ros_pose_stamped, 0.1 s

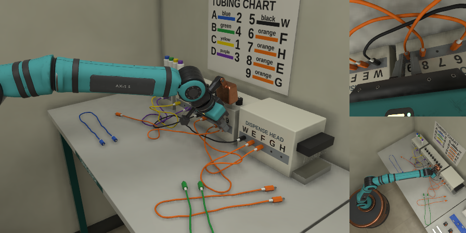R 937 -463 915, 59 -10 -80, 17 98 0, 13. Camera 197 -1045 1384, 61 68 -42, 73 -68 -3
pose: {position: {x: 0.9374, y: -0.4633, z: 0.9153}, orientation: {x: 0.083, y: 0.945, z: -0.028, w: 0.314}}
gripper: {position: 0.0134}

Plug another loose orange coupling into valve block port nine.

pose: {position: {x: 0.9367, y: -0.4627, z: 0.9143}, orientation: {x: 0.082, y: 0.945, z: -0.028, w: 0.315}}
gripper: {position: 0.0000}
